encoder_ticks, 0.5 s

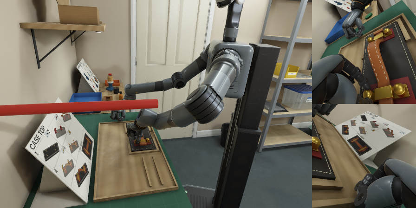R joints 40 10 -17 46 84 -56 -81, 651 -21 831, 13 40 -91, 29 86 42, 0, tips 35 62 81, 22 21 99, 6 44 75, -13 40 67. L joints 28 76 -74 119 23 -22 42, 460 189 865, 3 -3 -100, -75 66 -4, 4, tips 16 -32 124, 25 -60 125, 6 -45 64, -13 -42 57. Torso joints 754. Base. Camera 218 1036 1440, 15 -91 -38, -98 -19 5
2500,2161,1860,2571,2998,1408,1124,0,35,62,81,22,21,99,6,44,75,-13,40,67,2366,2914,1211,3404,2308,1793,2526,4,16,-32,124,25,-60,125,6,-45,64,-13,-42,57,754,0,0,2048

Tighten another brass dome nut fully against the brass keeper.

2499,2158,1859,2567,2998,1412,1120,2,28,44,87,27,81,122,6,44,75,-13,40,68,2572,2941,1015,3390,2533,1899,2287,0,19,-46,120,24,-46,119,6,-45,64,-13,-43,57,753,0,0,2048
